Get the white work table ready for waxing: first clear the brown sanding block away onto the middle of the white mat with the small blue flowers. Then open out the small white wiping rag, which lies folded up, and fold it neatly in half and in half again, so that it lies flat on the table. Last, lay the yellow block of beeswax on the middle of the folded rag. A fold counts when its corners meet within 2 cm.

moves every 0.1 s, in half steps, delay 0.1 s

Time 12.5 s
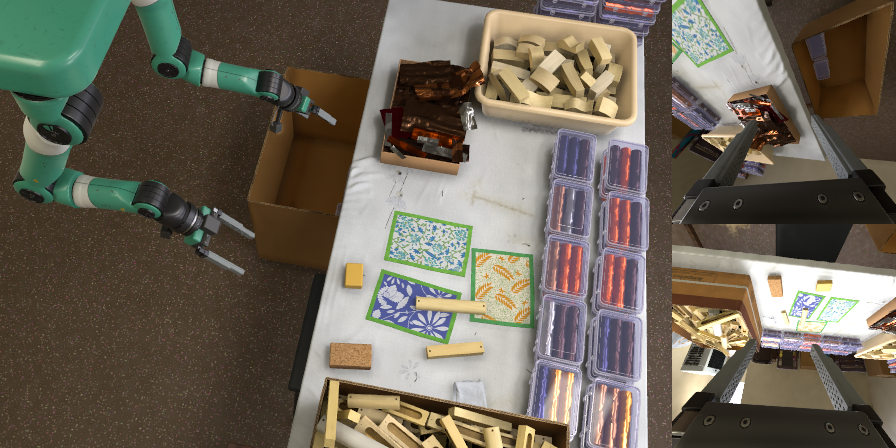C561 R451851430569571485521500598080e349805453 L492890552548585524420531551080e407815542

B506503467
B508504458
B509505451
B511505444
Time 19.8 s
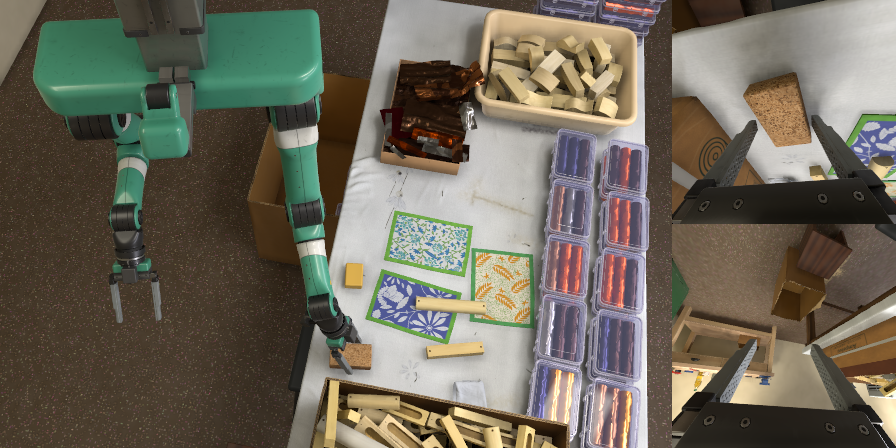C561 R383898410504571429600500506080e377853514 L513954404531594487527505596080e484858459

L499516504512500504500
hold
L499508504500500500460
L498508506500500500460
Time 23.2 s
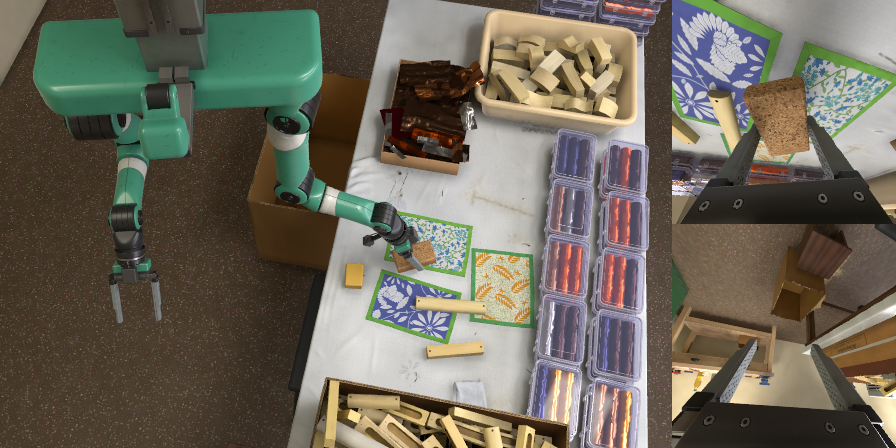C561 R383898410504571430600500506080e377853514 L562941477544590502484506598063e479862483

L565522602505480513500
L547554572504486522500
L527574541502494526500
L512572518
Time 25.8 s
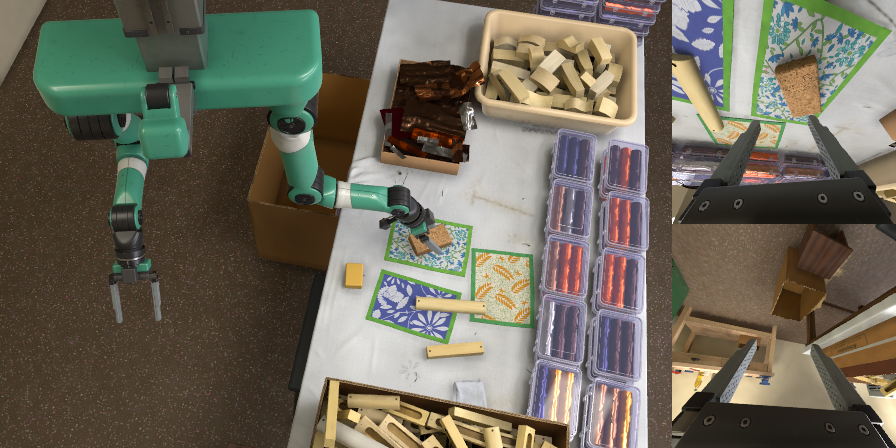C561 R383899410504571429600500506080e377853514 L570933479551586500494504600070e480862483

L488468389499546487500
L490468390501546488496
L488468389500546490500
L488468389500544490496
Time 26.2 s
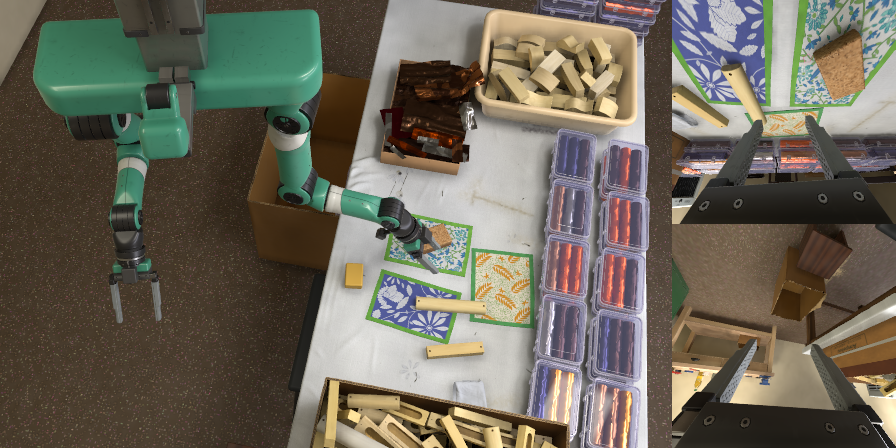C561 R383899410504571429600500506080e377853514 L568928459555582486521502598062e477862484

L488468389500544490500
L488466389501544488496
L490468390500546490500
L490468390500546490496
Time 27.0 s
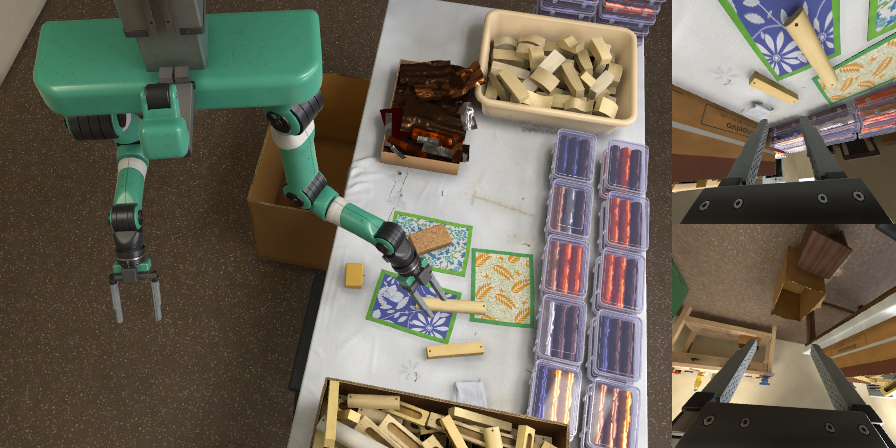C561 R383899410504571429600500506080e377853514 L564916420550576459568494573046e485862479

L490466393501544488500
L487468393501544488496
L489468394499544487500
L489468394498544486496
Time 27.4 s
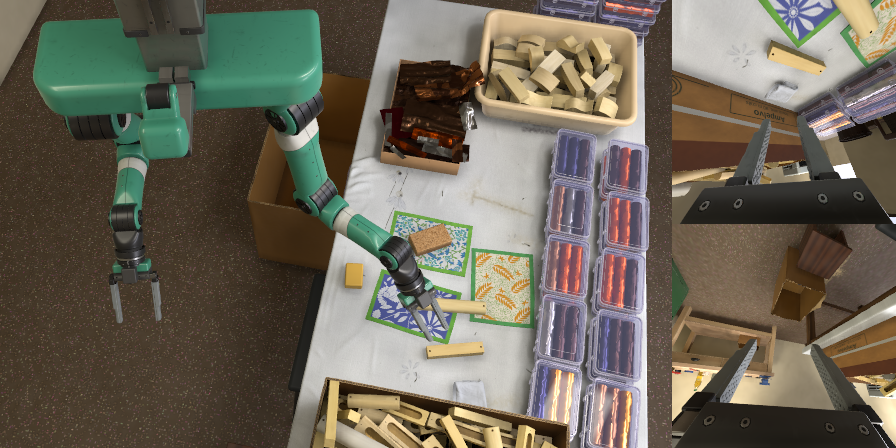C561 R383899410504571429600500506080e377853514 L563911401543573447585488552038e491860472

L489468394498544486500
L490474414498536489500
L494484449
L497494483500508497500
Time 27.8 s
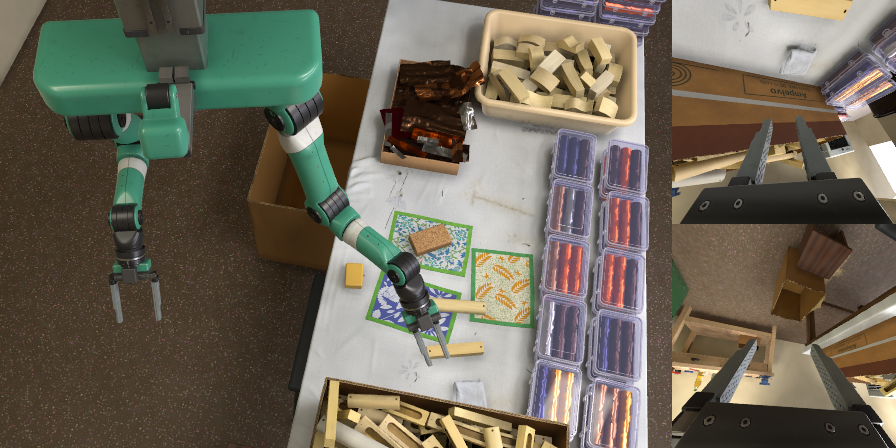C561 R383898410504571429600500506080e377853514 L561905383534569437594481530034e497858465

hold
hold
hold
L500500500 B501504500
B504516500
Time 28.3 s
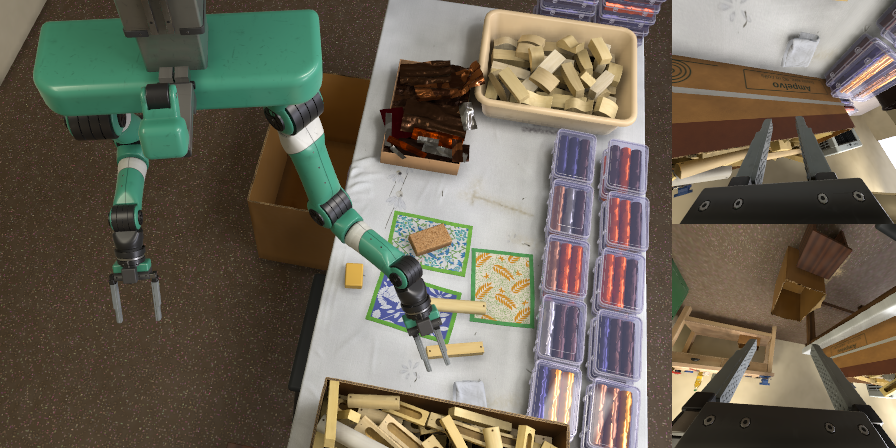C561 R383899410504571430600500506080e377853514 L561905383534569436594481528034e497858465

B508531500
B510540499
B510538499
B506525500
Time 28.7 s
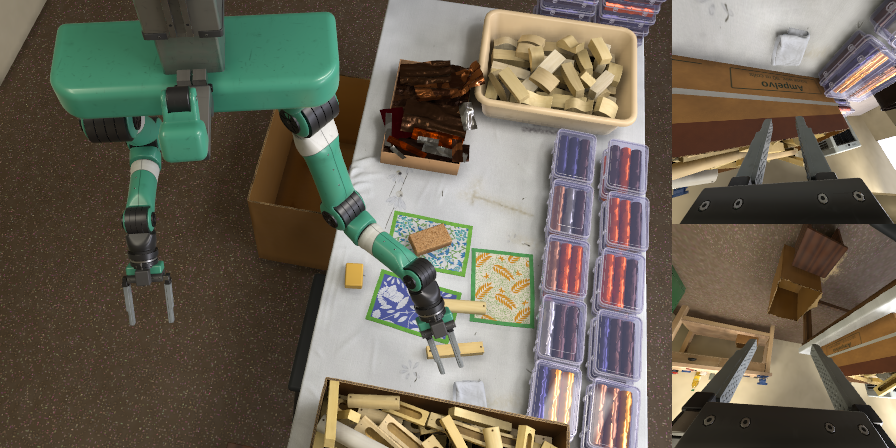C561 R396899408504571429600500506080e391853512 L573905380534569436594481528034e511858462

hold
hold
hold
hold
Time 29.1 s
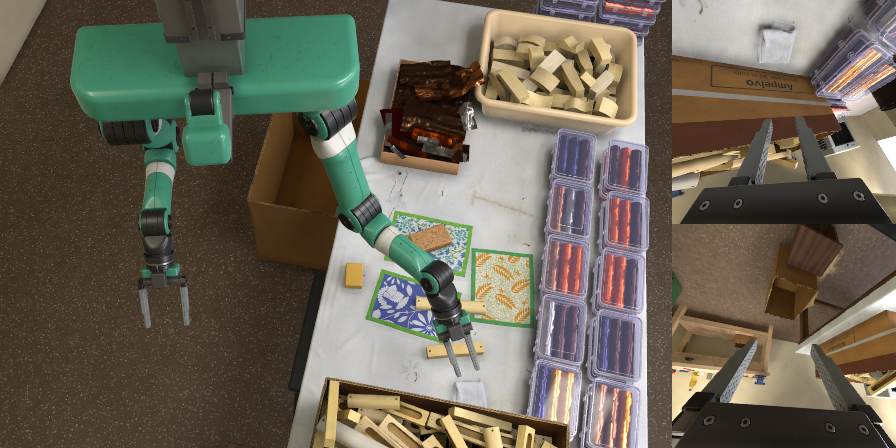C561 R399899407504571430600500506080e393853511 L577905380533569436594481528034e514858462

hold
hold
hold
hold
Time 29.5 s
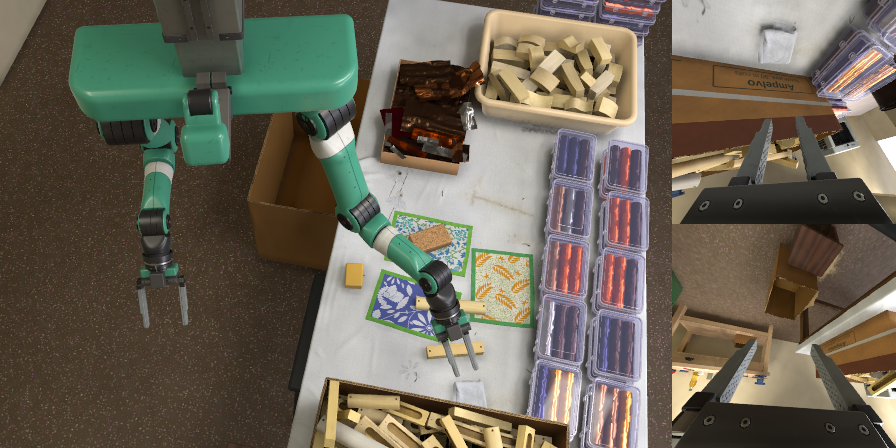C561 R399899407504571429600500506080e393853511 L577905379534569436594481528034e513858462

R500504500 L500504500
R500514500e500514500 L500514500e500514500
R500530500e500530500 L500528500e500530500
R500546500e500546500 L500546500e500546500
R500558500e500550500 L500558500e500550500
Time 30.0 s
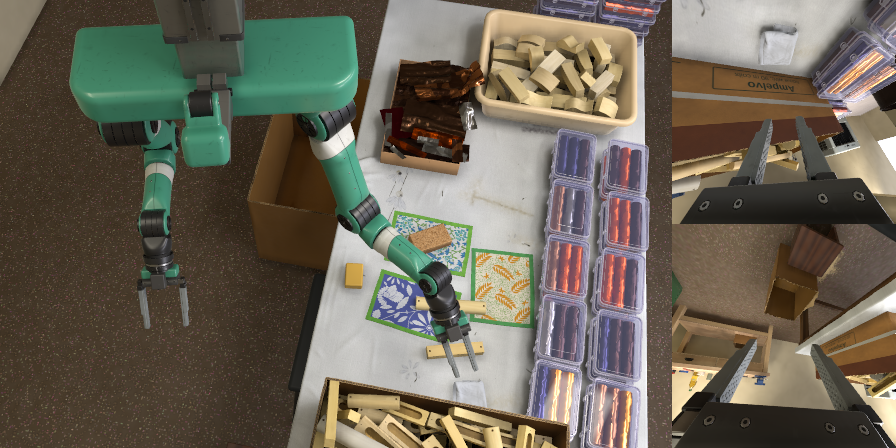C561 R399902407504571430600500506080e393857511 L577908379534569436594481528034e513862462

R500560500e500550500 L500562500e500550500
R500556500e500550500 L500556500e500550500
R500550500e500550500 L500550500e500550500
R500550500e500550500 L500550500e500550500
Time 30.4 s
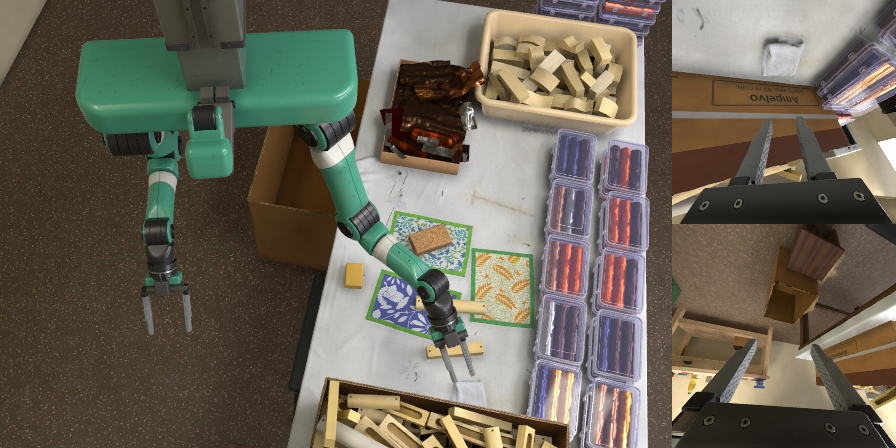C561 R399912407504571429600500506080e393866511 L577919379534569436594481528034e514871462

R500550500e500550500 L500550500e500550500
R500550500e500550500 L500550500e500550500
R500548500e500550500 L500548500e500550500
R500548500e500550500 L500548500e500550500
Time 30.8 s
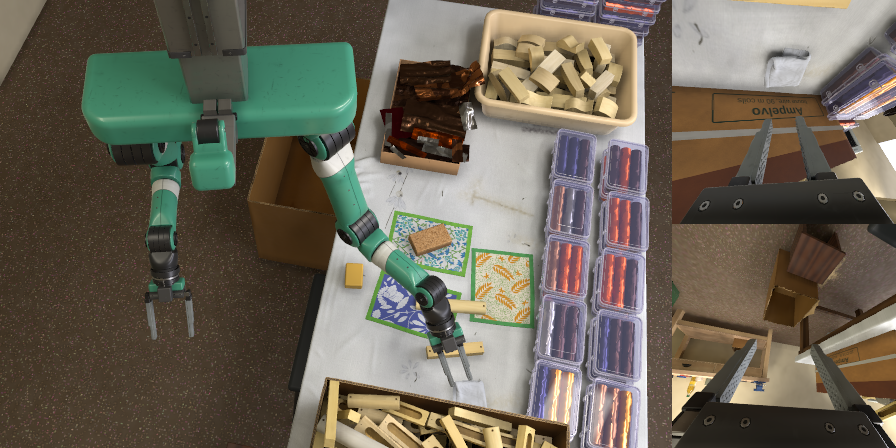C561 R399921407504571429600500506080e393875511 L577928379534569436594481528034e514880462

R500546500e500550500 L500546500e500550500
R500536500e500550500 L500538500e500550500
R500522500e500534500 Le500534500
R500508500 L500508500
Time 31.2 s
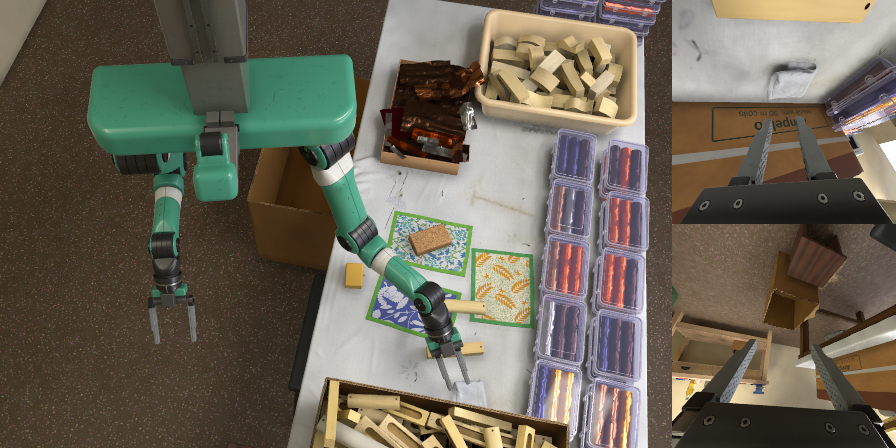C561 R399929407504571429600500506080e393883511 L577935379534569436594481528034e513888462

hold
hold
hold
hold
L502522487509502509500
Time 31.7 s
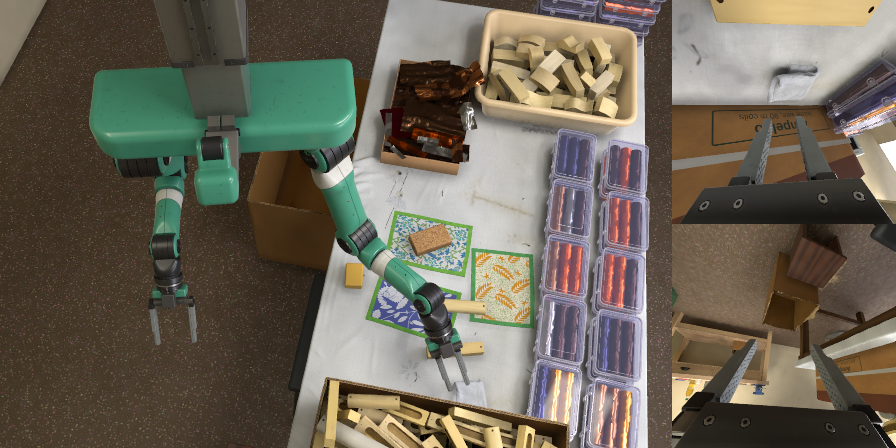C561 R399929407504571429600500506080e393883511 L577936379534569436594481528034e513888462

L504544473517502517500
L506560467524502525500
L506562475524502525500
L501562488517502517500
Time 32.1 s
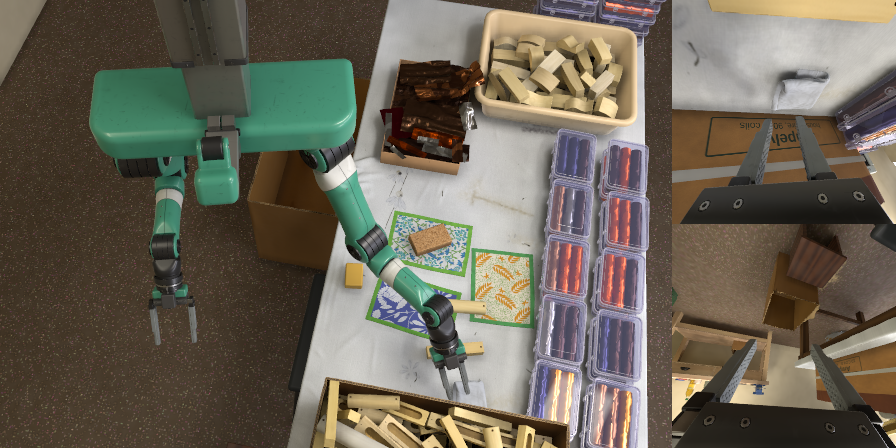C561 R400929407504571429600500506080e393883511 L578944375524579444596489525034e522882452

L501558496
L498548499503500502500
L499536502
L502520501
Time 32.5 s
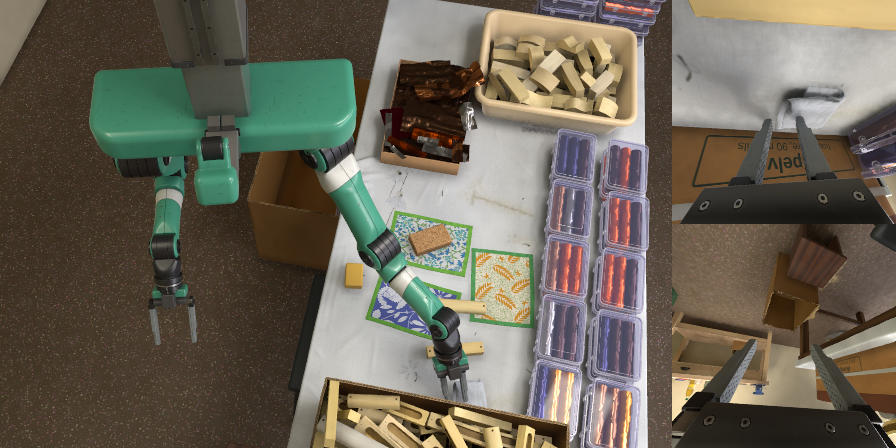C561 R399929407504571429600500506080e393883511 L578953374521582447597492525034e527877447

L505508503500500500493
L507504505
L508504503502500501487
L508504503
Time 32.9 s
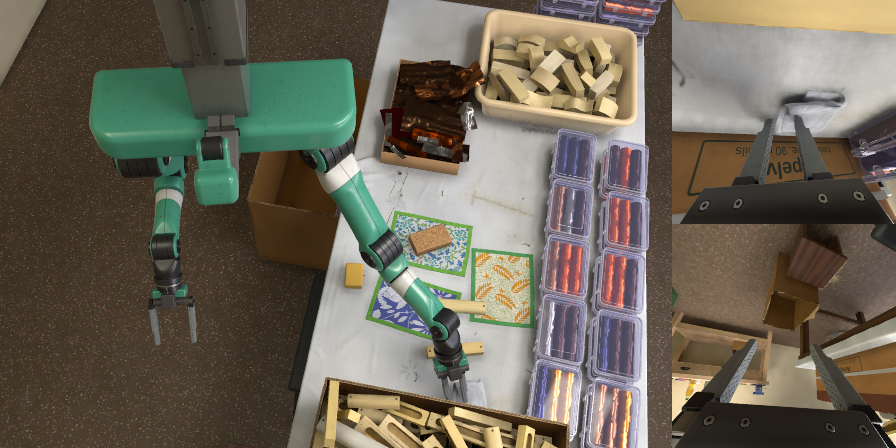C561 R400929407504571430600500506080e393883511 L579954374521582447597491525021e528877447

L505504503502500501490
L507504505500500500490
L505504506500500500496
L505504506
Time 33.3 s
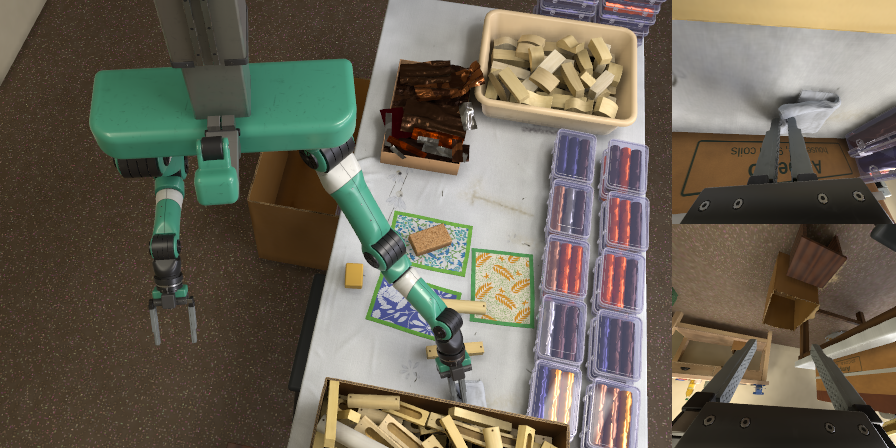C561 R399929407504571429600500506080e393883511 L580954374521582447597491525006e529876446

L505504506
L504504505502500501504
hold
hold
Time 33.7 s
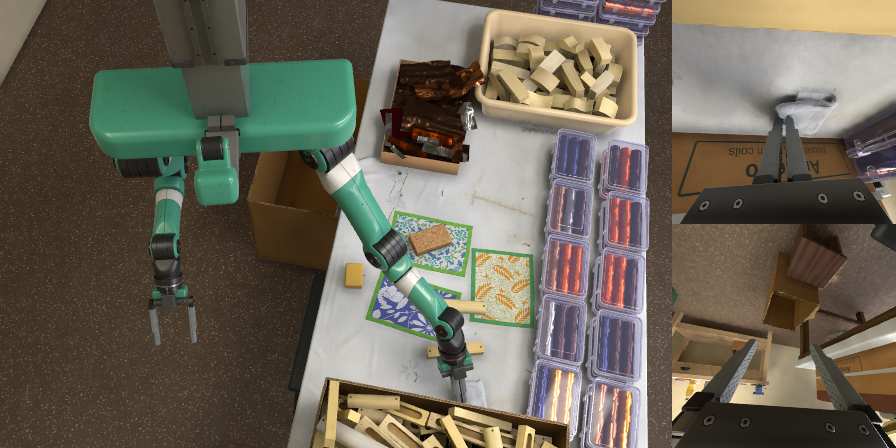C561 R399929407504571429600500506080e393883511 L581954375521582447597492524007e530875446

L500502503500500500495
hold
hold
hold
